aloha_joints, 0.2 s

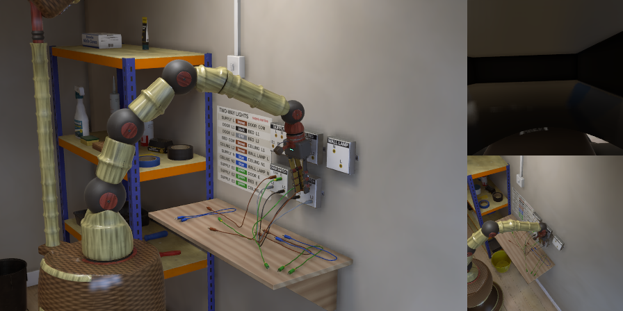R joints 35 19 21 75 3 54 -16, 612 -386 218, 18 -7 -98, -35 -94 1, 21. Torso joints 199. Base. Camera -1266 -1382 854, 80 55 -24, 57 -82 0
[0.603, 0.330, 0.358, 1.312, 0.053, 0.947, -0.277, 0.16, 0.199, 0.000, 0.000, 0.000]

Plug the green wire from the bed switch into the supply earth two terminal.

[0.605, 0.301, 0.361, 1.336, 0.051, 0.949, -0.268, 0.16, 0.199, 0.000, 0.000, 0.000]
